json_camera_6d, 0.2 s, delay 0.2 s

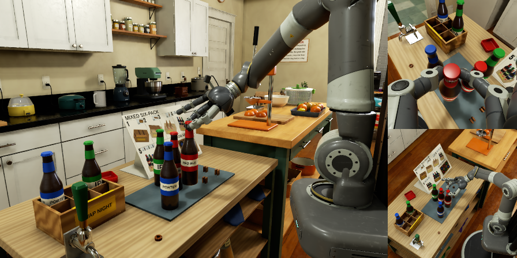R -10 -17 929, -78 63 -7, -26 -22 94, 19, tips 0 -24 175, 30 112 167, 0 19 177, -30 111 167. Base. Camera 475, -1 -97 -23
{"arm": {"position": [-0.010, -0.017, 0.929], "rotation": [-0.574, -0.746, -0.337, -0.263, -0.221, 0.939], "gripper": 0.019, "thumb": [0.000, -0.024, 0.175], "index": [0.030, 0.112, 0.167], "middle": [0.000, 0.019, 0.177], "ring": [-0.030, 0.111, 0.167]}, "base": [0.000, 0.000, 0.000]}

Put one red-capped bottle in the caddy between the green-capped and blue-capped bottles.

{"arm": {"position": [-0.012, -0.112, 0.906], "rotation": [-0.569, -0.746, -0.345, -0.282, -0.217, 0.935], "gripper": 0.004, "thumb": [0.000, -0.003, 0.167], "index": [0.030, 0.099, 0.175], "middle": [0.000, -0.012, 0.162], "ring": [-0.030, 0.099, 0.174]}, "base": [0.000, 0.000, 0.000]}
